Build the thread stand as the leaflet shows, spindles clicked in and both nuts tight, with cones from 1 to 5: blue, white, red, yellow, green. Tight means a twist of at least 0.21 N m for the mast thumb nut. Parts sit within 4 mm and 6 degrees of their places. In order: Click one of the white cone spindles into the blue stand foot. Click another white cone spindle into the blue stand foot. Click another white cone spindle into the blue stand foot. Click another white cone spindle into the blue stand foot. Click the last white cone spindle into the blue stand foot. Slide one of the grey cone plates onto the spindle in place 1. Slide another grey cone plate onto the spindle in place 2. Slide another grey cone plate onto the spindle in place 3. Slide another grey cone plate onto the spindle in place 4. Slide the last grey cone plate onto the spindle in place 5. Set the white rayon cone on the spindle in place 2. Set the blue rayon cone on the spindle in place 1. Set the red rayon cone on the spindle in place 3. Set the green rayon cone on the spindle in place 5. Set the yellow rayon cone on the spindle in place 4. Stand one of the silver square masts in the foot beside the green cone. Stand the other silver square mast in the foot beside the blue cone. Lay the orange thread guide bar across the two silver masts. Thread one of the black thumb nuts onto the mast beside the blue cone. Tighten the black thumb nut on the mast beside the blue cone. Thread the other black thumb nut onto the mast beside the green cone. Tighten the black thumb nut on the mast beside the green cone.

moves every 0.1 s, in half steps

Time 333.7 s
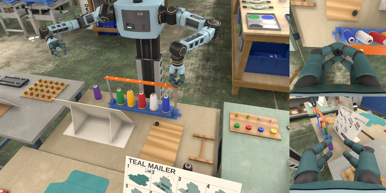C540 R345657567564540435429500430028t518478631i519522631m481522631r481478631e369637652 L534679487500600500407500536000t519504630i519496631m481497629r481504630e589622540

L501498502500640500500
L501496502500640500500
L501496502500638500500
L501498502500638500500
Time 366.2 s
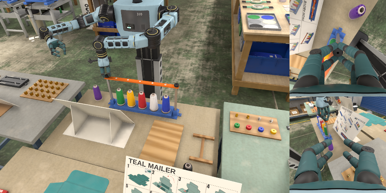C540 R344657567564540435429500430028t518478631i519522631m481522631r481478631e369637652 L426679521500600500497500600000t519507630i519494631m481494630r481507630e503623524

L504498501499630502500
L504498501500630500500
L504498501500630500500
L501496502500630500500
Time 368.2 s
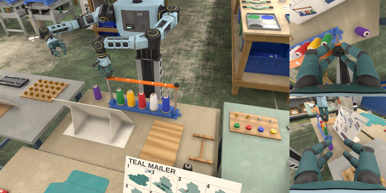C540 R345657567564540435429500430028t518478631i519522631m481522631r481478631e369637652 L426679521500600501417500556014t518515631i519485631m481485631r481515631e504625524

L503498503500362500500
L503498503500362500500
L503500503500362500500e494516507
L504500501500360500500
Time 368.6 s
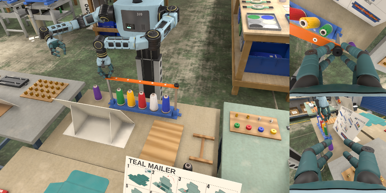C540 R345657567564540435429500430028t518478631i519522631m481522631r481478631e369637652 L426679521500600500403500476014t518515631i519485631m481485631r481515631e504627525

L502498501500360500500
L502498501500360500500
L503498503500362500500
L503500503500362500500
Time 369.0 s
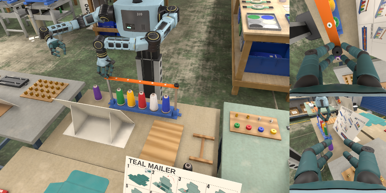C540 R345657567564540435429500430028t518478631i519522631m481522631r481478631e369637652 L426678521500600500452500412014t518515631i519485631m481485631r481515631e503629525

L503500503500362500500
L504500501502362501500e491520510
L504498501500362500500
L502498501500360500500
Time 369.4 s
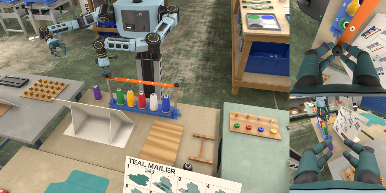C540 R345657567564540435429500430028t518478631i519522631m481522631r481478631e369637652 L426679521500600500533500405014t518515631i519485631m481485631r481515631e503633527

L501498502500360500500t500494500i500505500m500505500r500495500
L503500503500360500500
L503500503500370500500t500494500i500505500m500505500r500495500
L504500501500408500500t500499500i500505500m500505500r500494500
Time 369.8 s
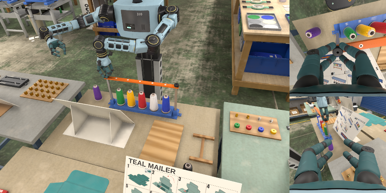C540 R345657567564540435429500430028t518478631i519522631m481522631r481478631e369637652 L426679521500600500592500460005t518510631i519489631m481489631r481511631e502635528

Li500505500m500506500r500495500
Li500505500m500506500r500497500
Lt500497499i500502499m500503499r500497499
Lt500493497i500506496m500506496r500493496
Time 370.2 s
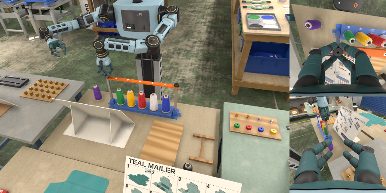C540 R344657567564540435429500430028t518478631i519522631m481522631r481478631e369637652 L426679521500600500598500480001t519510631i519492631m481492632r481508632e502636529

L504498501500506500500t500490495i500510494m500510494r500487493
L504498501499542502500t500491496i500512494m500512494r500487493
L503496503499584502500
L503496503500616500500e499488496
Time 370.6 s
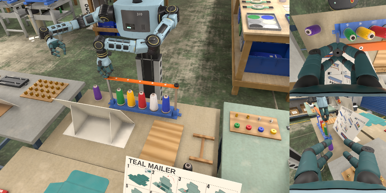C540 R344657567564540435429500430028t518478631i519522631m481522631r481478631e369637652 L426679521500600500588500452000t519506630i519493630m481494630r481507630e502635528

L503496503500628500500
L501498502500630500500
L502498501500630500500
L502498501500630500500
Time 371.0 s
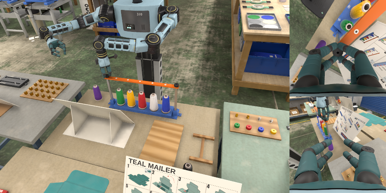C540 R345657567564540435429500430028t518478631i519522631m481522631r481478631e369638652 L426679521500600500529500404000t519506630i519493630m481494630r481506630e503633527

L504496501500630500500
L504496501500630500500
L504496501500630500500
L504496501499630502500
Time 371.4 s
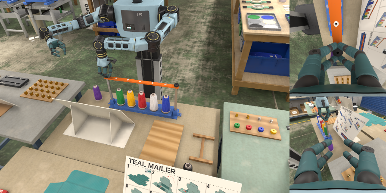C540 R344657567564540435429500430028t518478631i519522631m481522631r481478631e369638652 L426679521500600500453501412000t519506630i519493630m481494630r481506630e503630526

L504496501499630502500
L503496503499630502500
L504496501498630499500
L503498503500630500500
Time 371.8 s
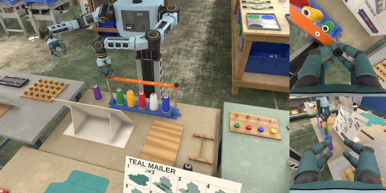C540 R345657567564540435429500430028t518478631i519522631m481522631r481478631e369638652 L426679521500600500405500470000t519506630i519493630m481494630r481506630e503627525

L502498501500630500500e498492501
L503498503500630500500
L504496501499630502500
L504496501499630502500
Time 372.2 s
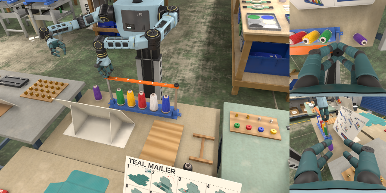C540 R344657567564540435429500430028t518478631i519522631m481522631r481478631e369637652 L427679521500600500411500546000t519506630i519493630m481494630r481507630e503626525

L502496501499628502500
L502498501500630500500
L503498503500630500500
L503496503500630500500
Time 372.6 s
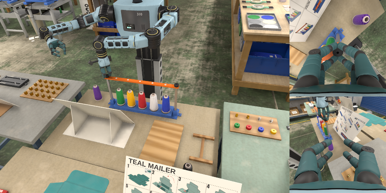C540 R345657567564540435429500430028t518478631i519522631m481522631r481478631e369637652 L426679521500600500468500595000t519506630i519493630m481494630r481507630e503624524

L503496503500630500500
L502496501499630502500
L502496501500630500500
L504496501500630500500
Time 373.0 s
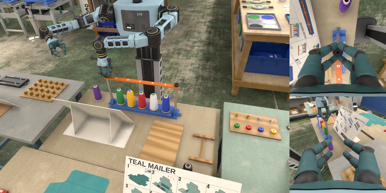C540 R345657567564540435429500430028t518478631i519522631m481522631r481478631e369637652 L426679521500600500544500590000t519506630i519493630m481494630r481507630e504622524

L504496501500630500500e493500502
L504498501500630500500
L503498503500622500500t500495498i500509496m500508496r500491496
L504498501500586500500t500498500i500503499m500503499r500497499
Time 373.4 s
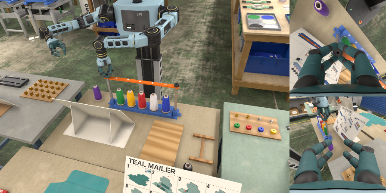C540 R345657567564540435429500430028t518478631i519522631m481522631r481478631e369637652 L426679521500600500594500535000t519506630i519493630m481494630r481507630e504622524

L504498501500536500500t500501500i500499500m500499500r500501500
L504498501500466500500t500503500i500497500m500497500r500503500
L503498503500410500500t500505500i500495500m500495500r500505500
L503498503500376500500t499507500i500494500m500492500r500507500
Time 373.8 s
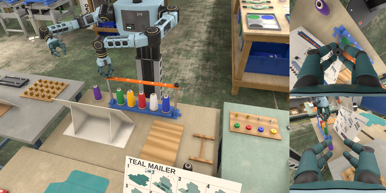C540 R345657567564540435429500430028t518478631i519522631m481522631r481478631e369637652 L427679521500600500584500554005t519510630i519489631m481490631r481511631e503621524

L503498503500364500500t499508500i500493500m500492500r500507500
L504498501500362500500t499505500i500497500m500495500r500504500
L504498501499362502500t500501500m500499500r500501500
L504498501499362502500
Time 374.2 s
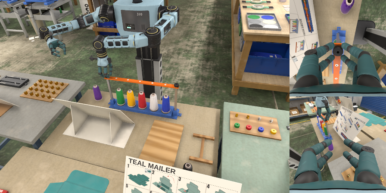C540 R344657567564540435429500430028t518478631i519522631m481522631r481478631e369637652 L427679521500600500517500599015t518516630i519485631m481484631r481515631e503622524

L504498501500360500500e499512504
L503498503500360500500
L501500502500360500500
L501500502500362500500t500500501
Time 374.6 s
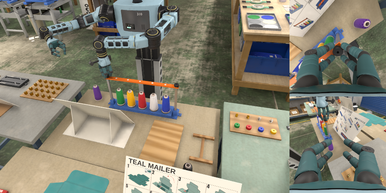C540 R345657567564540435429500430028t518478631i519522631m481522631r481478631e369637652 L426678521500600500438500579014t519515630i519485631m481485631r481515631e504624524

L502500501500362500500
L504498501500362500500
L504498501500362500500e497516505
L503498503500360500500
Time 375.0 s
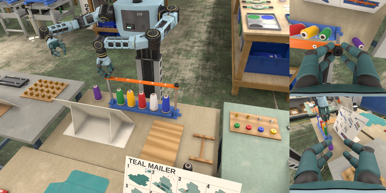C540 R345657567564540435429500430028t518478631i519522631m481522631r481478631e369637652 L426678521500600500400500508014t519515631i519485631m481485631r481515631e504626524

L503500503500360500500
L503500503500360500500
L504498501500362500500
L504498501500362500500
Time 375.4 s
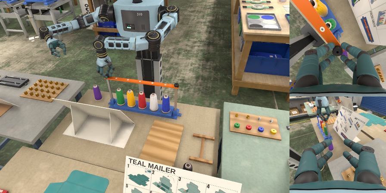C540 R345657567564540435429500430028t518478631i519522631m481522631r481478631e369637652 L427678521500600500428500431014t519515631i519485631m481485631r481515631e504628525

L504500501500362500500
L502500501500362500500
L501500502500362500500e489520511
L501498502500360500500
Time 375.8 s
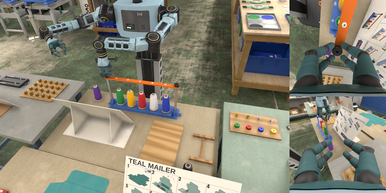C540 R345657567564540435429500430028t518478631i519522631m481522631r481478631e369637652 L426679521500600500502500400014t519515631i519485631m481485631r481515631e503630526

L503498503500360500500
L504498501500362500500
L504500501502362501500t500495499i500504500m500504500r500496500
L504500501502362501500t500495499
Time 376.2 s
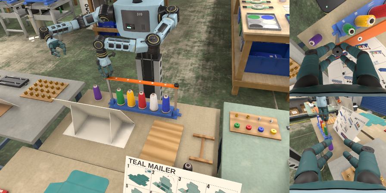C540 R345657567564540435429500430028t518478631i519522631m481522631r481478631e369637652 L426679521500600500575500434010t519513631i519486631m481487631r481513631e503634527

L503500503500368500500t500495500i500504500m500504500r500496500
L504498501500408500500t500496500i500504500m500504500r500496500
L503498503500452500500t500496500i500504500m500504500r500496500
Lt500495500i500504500m500504500r500496500
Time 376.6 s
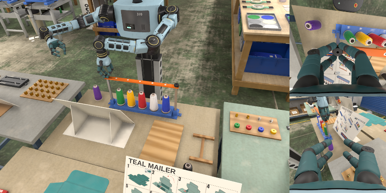C540 R345657567564540435429500430028t518478631i519522631m481522631r481478631e369637652 L427678521500600500598500480002t519508631i519490631m481490631r481509631e502636528

Lt500495500i500499500m500505500r500501500
Li500499500m500505500
L502500501500508500500t500498498i500504498m500504498r500496498
L502500501500544500500t500495497i500510496m500508496r500490496
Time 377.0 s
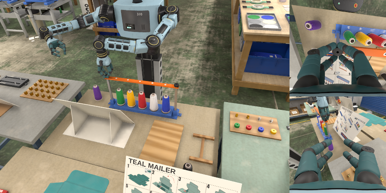C540 R345657567564540435429500430028t518478631i519522631m481522631r481478631e369637652 L427679521500600500597500477000t519506631i519490631m481493631r481509631e502636528

L502500501500584500500t500492496i500515494m500512493r500485494
L504498501499614502500
L504498501499626502500
L504498501499630502500m500508496
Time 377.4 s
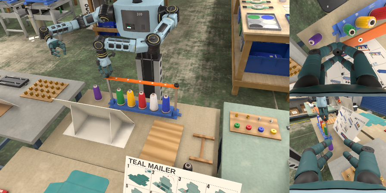C540 R344657567564540435429500430028t518478631i519522631m481522631r481478631e369637652 L426679521500600500563500423000t520504630i519492630m481497629r481504629e503633527

L503498503500630500500e497486497
L504496501498630499500
L504498501498630499500t499493497
L504498501499630502500
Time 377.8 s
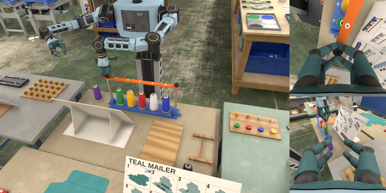C540 R344657567564540435429500430028t518478631i519522631m481522631r481478631e369638652 L426679521500600500490500400000t520504630i519492631m481497629r481504629e503631526

L504498501500630500500i500513494
L504498501500630500500
L502498501500630500500
L504498501499630502500
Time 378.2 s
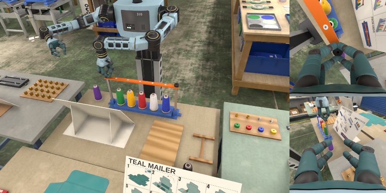C540 R345657567564540435429500430028t518478631i519522631m481522631r481478631e369638652 L427679521500600500423500436000t520504630i519492631m481497629r481504629e503628525

L504498501499630502500
L504496501499630502500
L501496502500630500500
L501498502500630500500e493494502
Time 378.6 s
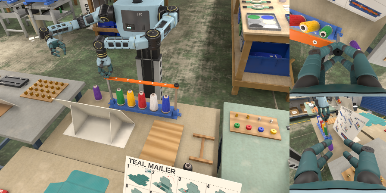C540 R345657567564540435429500430028t518478631i519522631m481522631r481478631e369638652 L427679521500600500400500508000t520504630i519492631m481497629r481504629e504626524

L501498502500630500500
L503498503499630502500
L504496501499630502500
L504496501500630500500
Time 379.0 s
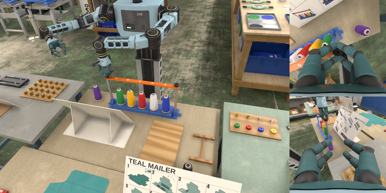C540 R345657567564540435429500430028t518478631i519522631m481522631r481478631e369637652 L427679521500600500435500576000t520504630i519492631m481498629r481504630e504625524

L504498501500630500500
L503498503500630500500
L504496501500630500500
L502496501500630500500
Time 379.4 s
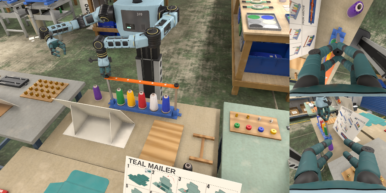C540 R345657567564540435429500430028t518478631i519522631m481522631r481478631e369637652 L427679521500600500507500600000t520504630i519492631m481498628r481505630e504623524

L502498501500630500500
L503498503500630500500
L503498503500630500500r500489495
L503498503500632500500
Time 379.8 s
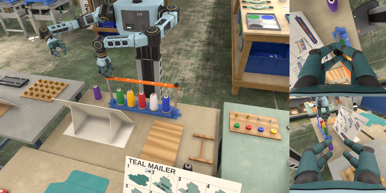C540 R344657567564540435429500430028t518478631i519522631m481522631r481478631e369637652 L426678521500600500575500566000t519499628i519493631m481500627r481508631e503621524

L504500501500624500500m500505498
L504502501500588500500t499503501i500509496m500501500r500491495
L504502499500536500500t499511503i500501499m500491503r500501499
L504504499500468500500t499516504i500495500m500485504r500506500e497512503
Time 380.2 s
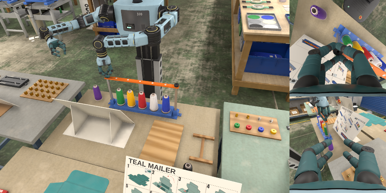C540 R345657567564540435429500430028t518478631i519522631m481522631r481478631e369637652 L426678521500600500596500527000t519502628i519490632m481499627r481510631e503620524

L504504501500412500500t499516503i500495499m500484504r500506499
L504506501500378500500t499514503m500484505r500504500
L501502502500366500500i500497500m500488503
L504498501500364500500t500501500m500497501
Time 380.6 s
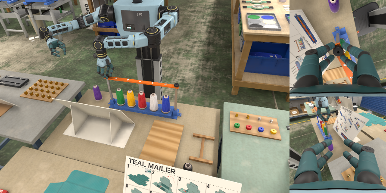C540 R344657567564540435429500430028t518478631i519522631m481522631r481478631e369638652 L426679521500600500557500582016t518518631i519485631m481482632r481515631e503622524

L503498503500364500500t500498500m500501500
L504498501499364502500m500503499
L504498501499364502500
L504498501500364500500
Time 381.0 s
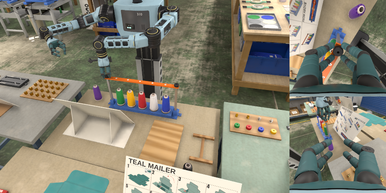C540 R345657567564540435429500430028t518478631i519522631m481522631r481478631e369638652 L426679521500600500479500598014t518515631i519485631m481485631r481515631e504623524

L503500503500364500500e497514505
L501500502500366500500
L501500502500366500500
L504498501500364500500
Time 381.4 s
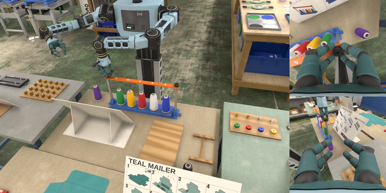C540 R344657567564540435429500430028t518478631i519522631m481522631r481478631e369637652 L426679521500600500415500553014t518515631i519485631m481485631r481515631e503625524

L504500501500364500500t500494500i500506500m500505500r500494500
L504498501500364500500
L504498501500372500500t500494500r500494500
L504498501500410500500t500494500i500506500m500505500r500499500
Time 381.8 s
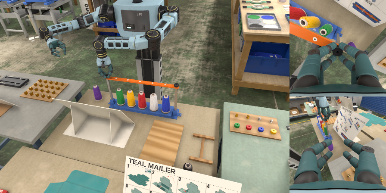C540 R345657567564540435429500430028t518478631i519522631m481522631r481478631e369637652 L426679521500600500403500477003t518510631i519490631m481489631r481510631e503626525

L504500501500452500500t500494500i500506500m500505500
Lt500499500m500503500
Lt500496498i500504498m500504498r500494498
Lt500493496i500509495m500509495r500489495
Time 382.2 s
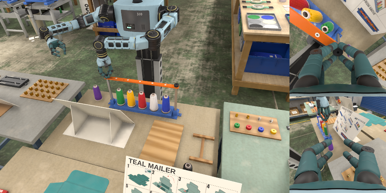C540 R345657567564540435429500430028t518478631i519522631m481522631r481478631e369637652 L427679521500600500407500465000t519508632i519493632m481491631r481509631e503627525

Lt500489494i500515491m500515492r500482492
Lt500482489i500525483m500526484r500473483
Lt500476485i500533475m500533476r500466475
L503502503500502500500t499479487i500531478m500530479r500469478
L503506503500510500500t499478486i500533475m500531477r500467476
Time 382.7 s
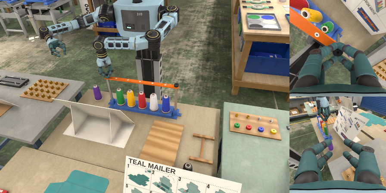C540 R344657567564540435429500430028t518478631i519522631m481522631r481478631e369637652 L426679521500600500406500465000t519504630i519495630m481495629r481505630e503627525

L504506501500546500500r500467475
L504506501500584500500
L502504501500602500500e495500503
L500504500499598502500r500469477
